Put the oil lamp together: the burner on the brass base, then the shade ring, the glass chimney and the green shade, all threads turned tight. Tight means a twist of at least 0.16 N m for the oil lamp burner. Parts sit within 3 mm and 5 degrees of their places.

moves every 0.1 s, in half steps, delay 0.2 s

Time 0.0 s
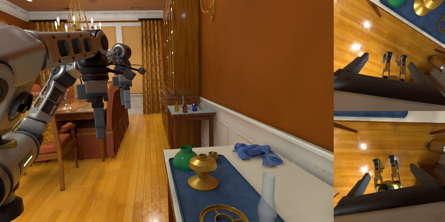C510 R453534375500600500533500406110e437497307 L453530456500600500533500406110e385496470

hold
R500496500 L500496500
R500488500e500488500 L500488500e500488500
R500476500e500474500 L500476500e500474500
R500464500e500464500 L500464500e500464500
R500454500e499460502 L500454500e501460498
R500450500e499458502 L500452500e502458499
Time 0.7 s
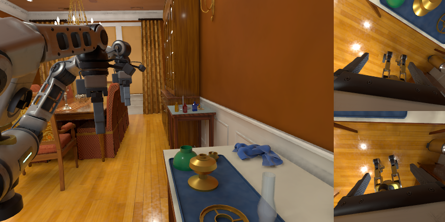C510 R453528375500600500533500406110e437492307 L453525456500600500533500406110e386492469

R500454500e499458502 L500454500e501458498
R500460500e500460500 L500458500e500460500
R500460500e500460500 L500460500e500460500
R500460500e500460500 L500460500e500460500
R500462500e500460500 L500462500e500460500
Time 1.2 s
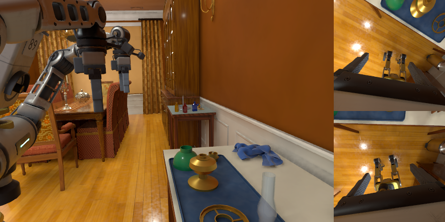C510 R453516375500600500533500406110e437481308 L453512456500600500533500406110e386480469

R500462500e500460500 L500462500e500460500
R500460500e500460500 L500460500e500460500
R500460500e500460500 L500460500e500460500
R500462500e500460500 L500462500e499460502
R500462500e500460500 L500462500e499460502
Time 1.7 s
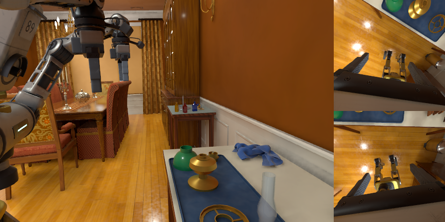C510 R453505375500600500533500406110e437470308 L453501456500600500533500406110e386469469

R500460500e500460500 L500460500e500460500
R500460500e500460500 L500460500e500460500
R500464500e501460498 L500464500e499460502
R500472500e503462497 L500472500e497460503
R500484500e503474497 L500484500e497474503
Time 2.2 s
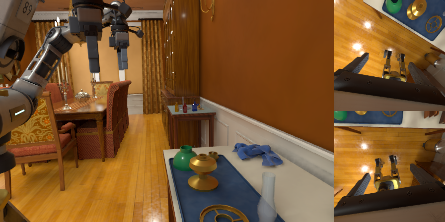C510 R453494375500600500533500406110e437459308 L453491456500600500533500406110e386458469

R500494500 L500494500
hold
hold
hold
hold
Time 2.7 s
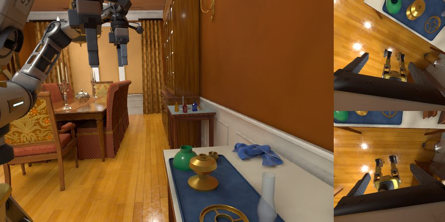C510 R453492375500600500533500406110e437455307 L453489456500600500533500406110e385455470

B502500500
B509500500
B521500500
B533500500
B544500500
B552500499
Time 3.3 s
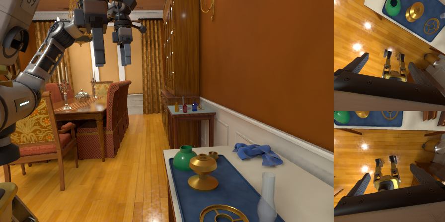C510 R460492378500600500533500406110e445455310 L460488458500600500533500406110e393455472

B559500499
B563500499
B564500500
B562500500
B559500500
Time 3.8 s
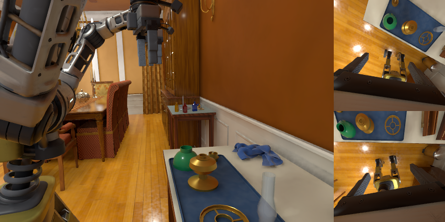C510 R491492389500600500533500406110e475455321 L492489469500600500533500406110e424455483

B553500499
B545500499
B536500500
B524500500
B512500500
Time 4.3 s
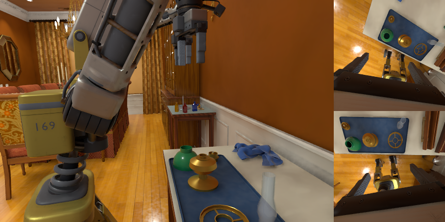C510 R517492398500600500533500406110e501455330 L518489478500600500533500406110e450455492

hold
hold
hold
hold
hold
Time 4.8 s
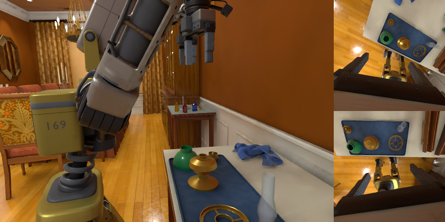C510 R520492398500600500533500406110e504455331 L520488479500600500533500406110e453455493

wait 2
E503510
E510535
E519566
E526589
E527593
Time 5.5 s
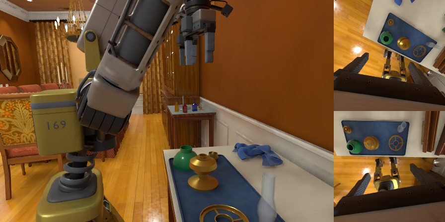C510 R520492399500600500533500406110e504455331 L520488479500600500533500406110e453455493

E522576
hold
hold
hold
hold
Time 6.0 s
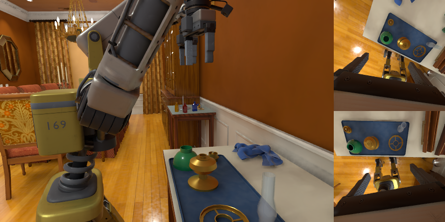C510 R520492399500600500533500406110e504455331 L520489479500600500533500406110e453455493

hold
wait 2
L506510502500498500500
L511524505500494500460e509512515
L518546510500486500460e514524528
L522566514500480500472e516528528
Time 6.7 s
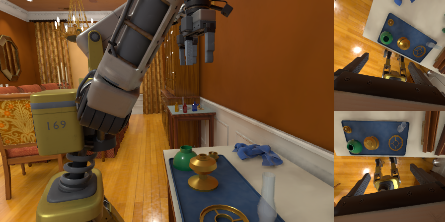C510 R520492398500600500533500406110e504455331 L521490479500600500534500406109e454456494

L526584515500472500500e520534530
L529592514500468500500e524538532
L529592514500466500500e526540530
L529588514500466500500e526540526
L527584513500466500500e525542523
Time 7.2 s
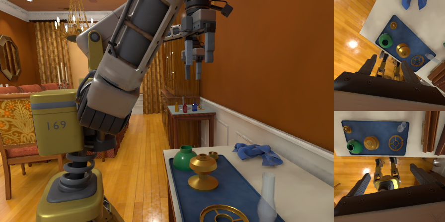C510 R520492399500600500533500406110e504455331 L528511483500600500555500417068e460465503

L525582513501466498500e524542521
L525580513501466498500e522534514
L525578513500466500500e524536510
L523578512500466500500e526542511
L523578512500466500500
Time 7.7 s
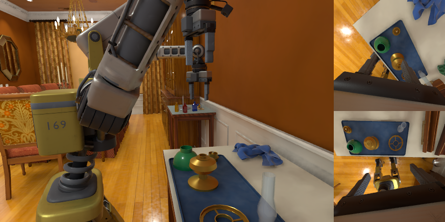C510 R520492399500600500533500406110e504455331 L535534486500600500579500439068e467476507

L524576514500466500500
L525578513501466498500
L523580512501466498500e526548506
L523582512500466500500
L526584515498466499500
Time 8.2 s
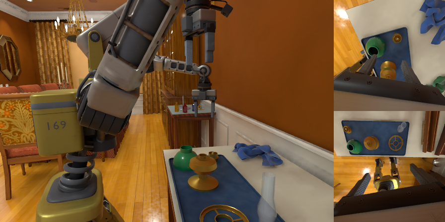C510 R520492398500600500533500406110e504455331 L542555490500600501595500468068e475487508

L527586513501466498500
L527590513501466498500e529560493
L527592513500468500500e531570489
L525588513500472500500e527560483
L523576512501478498500
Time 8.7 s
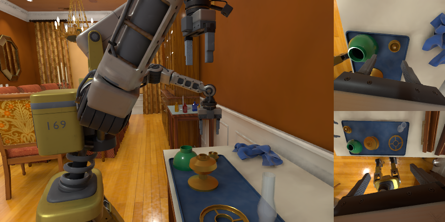C510 R520492398500600500533500406110e504455331 L549580493500600500600500501068e483503506

L516552509501484498500
L507532503500492500500
L504514502500496500500
L502504501
hold
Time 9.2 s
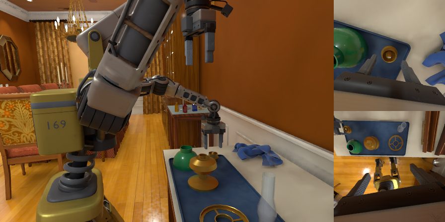C510 R520492399500600500533500406110e504455331 L553595496499600500599501516068e487512502

hold
L498510499
L498520499
L498534499
L500540500
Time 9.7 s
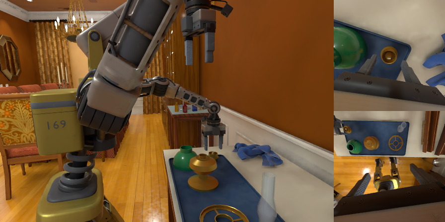C510 R520492398500600500533500406110e504455331 L553598496500600500599500517068e487514502

L500536500
L500522500
L500510500
hold
hold
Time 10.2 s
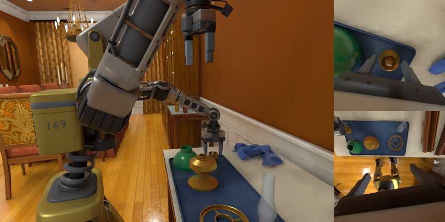C510 R520492399500600500533500406110e504455331 L553605496500600500599500517068e488519501

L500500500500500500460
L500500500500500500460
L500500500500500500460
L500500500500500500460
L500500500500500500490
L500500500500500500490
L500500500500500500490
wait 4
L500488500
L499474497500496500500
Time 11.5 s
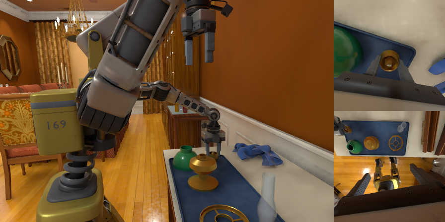C510 R520492399500600500533500406110e504455331 L553605496500600500599500517046e488519501

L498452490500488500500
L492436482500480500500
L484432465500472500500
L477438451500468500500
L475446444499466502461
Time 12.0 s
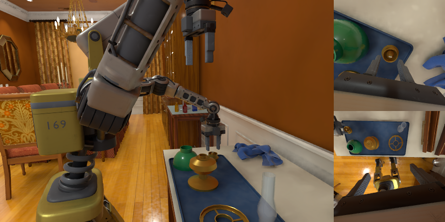C510 R520492399500600500533500406110e504455331 L551592491500600500595500531039e486509503

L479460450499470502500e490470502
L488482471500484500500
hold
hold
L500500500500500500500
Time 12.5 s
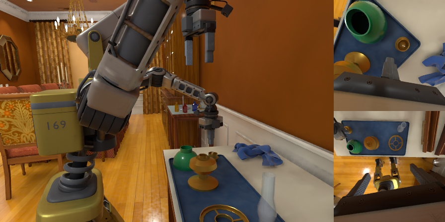C510 R520492399500600500533500406110e504455331 L547583481500600500587500549000e484501504

L502504505500498500500
L506512516500496500540
L513524531500490500540
L519534543500484500540
L522540546500482500528
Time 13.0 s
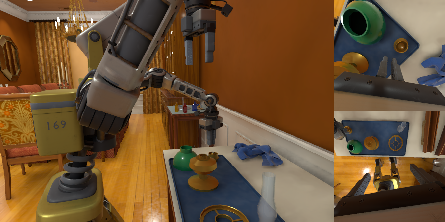C510 R520492399500600500533500406110e504455331 L549586485500600500585500553040e484504504

L519540543500482500500
L513530531500488500500
L506520516500494500500
L502510505
hold
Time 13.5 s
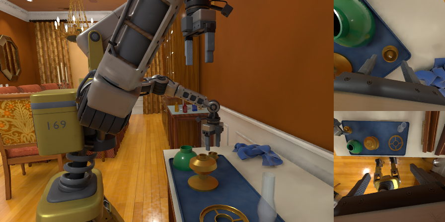C510 R520492399500600500533500406110e504455331 L553595494500600500578500563068e487512503

hold
L500510500
L500522500
L500534500
L500540500
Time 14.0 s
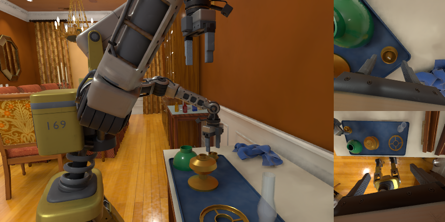C510 R520492399500600500533500406110e504455331 L553598495500600500577500563068e487514502

L500534500
L500522500
L500512500
hold
hold
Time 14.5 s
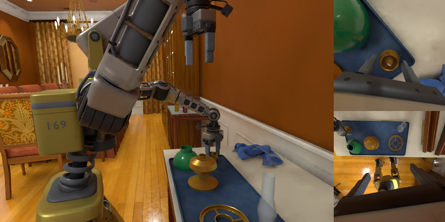C510 R520492399500600500533500406110e504455331 L553605495500600500577500563068e488519501

L500498500501500498460
L500498500500500500460
L500500500500500500460
L500500500500500500490
L500500500500500500490
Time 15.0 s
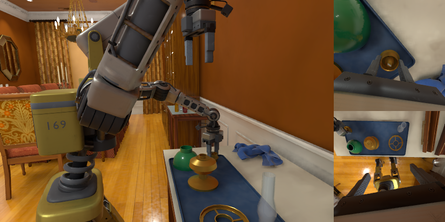C510 R520492399500600500533500406110e504455331 L553605495500600500577500563046e488518501

L500500500500500500490
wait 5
L500488500500498500500
L501474498500496500500
L497452492500490500500
L491436481500482500500
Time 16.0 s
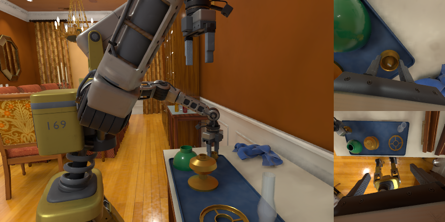C510 R520492399500600500533500406110e504455331 L553602495500600500576499564046e488517502

L486426462500474500500
L476430442499470502500e490438502
L471438434499466502500e493438495
L471448429500464500500
L470456427500464500500
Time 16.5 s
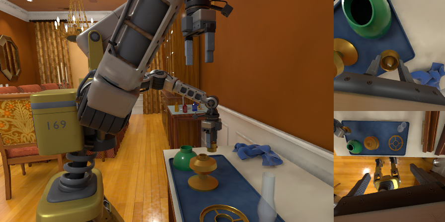C510 R520492399500600500533500406110e504455331 L548585483500600500558500581046e485501503

L470460427500464500500
L469462424499464502500
L468464422499464502500
L467466419500464500500
L465468416500466500500
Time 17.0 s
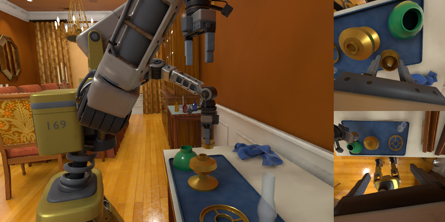C510 R520492399500600500533500406110e504455331 L539574462500600500528500596046e484490499

L465476416500470500500
L471486425498474499500e509470458
L480500448498482499500
L489510474499490502500
L495510491499496502500
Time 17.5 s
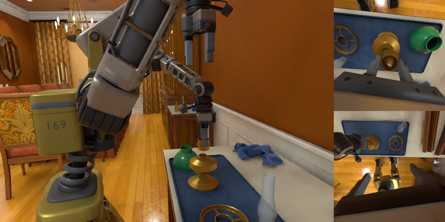C510 R520492398500600500533500406110e504455331 L531569442500600500503500600046e486481489

hold
hold
hold
L502508501
L502516501501500498500
L501518498
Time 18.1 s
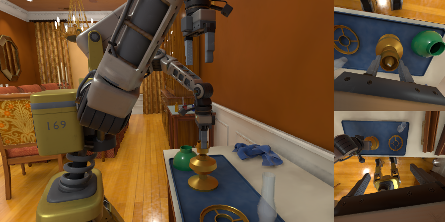C510 R520492399500600500533500406110e504455331 L530570441500600500501500600046e487482488

L500516500
L500514500
L502512501500504500500
L500506500500522500500
L500504500500546500500
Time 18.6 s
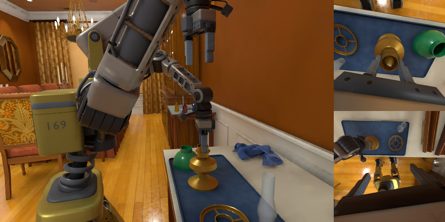C510 R520492399500600500533500406110e504455331 L531575441500600500501500600046e489484487

L500504500500576500500
L500504500500598500500
L500502500500608500500
L500502500500610500500e502518512
L500502500500610500500
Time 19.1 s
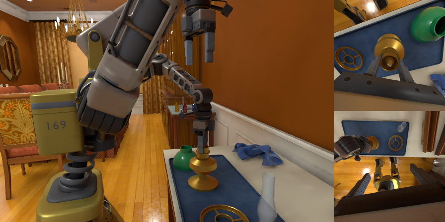C510 R520492399500600500533500406110e504455331 L531575441500600500560500580046e489489491

L500502500500608500500
L500502500500608500500
L500502500500608500500e501516509
L500502500500608500500
L500502500500608500500
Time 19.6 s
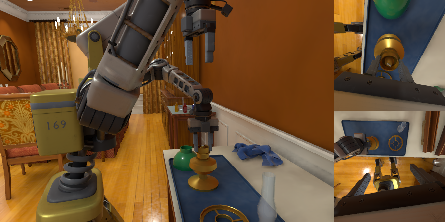C510 R520492399500600500533500406110e504455331 L530575441501600500600499490046e489494494

L500500500500608500500
L500500500500608500500e500512504
L500500500500608500500
L502500501500608500500
L502500501500608500500
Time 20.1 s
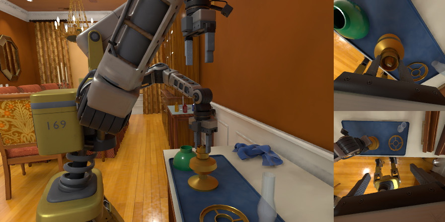C510 R520492399500600500533500406110e504455331 L530575441500600499544499410046e489498496

L502500501500604500500e501510503
L502500501500586500500
L502500501500562500500
L502500501500532500500
L500500500500510500500
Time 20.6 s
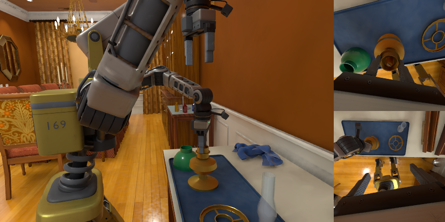C510 R520492399500600500533500406110e504455331 L530575441500600499456499410046e489501497

hold
hold
L502500501500500500513
hold
hold
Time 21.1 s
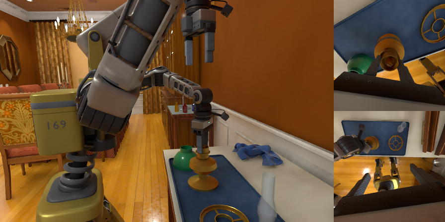C510 R520492399500600500533500406110e504455331 L530575441500600500448499415047e489501497

hold
L498500499500488500500
L499500497500466500500
L500500500500440500500e500488496
L500500500500414500500
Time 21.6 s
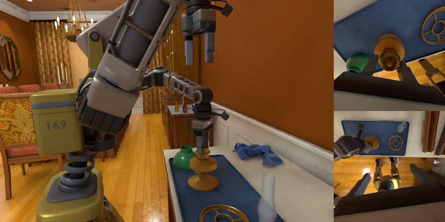C510 R520492399500600500533500406110e504455331 L530575441500600499459499409059e489501497

L500500500500398500500
L500500500500392500500
L500500500500392500500e500484494
L500500500499392502500
L500500500499392502500
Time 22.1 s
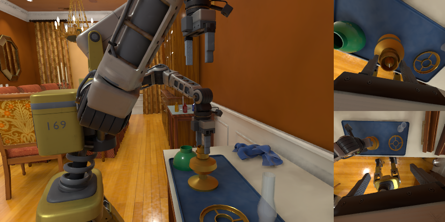C510 R520492399500600500533500406110e504455331 L530575441500600500548500412059e489497496

L500500500500392500500e499482491
L500500500500394500500
L500500500500394500500
L500500500500392500500
L500500500502392501500e499478487
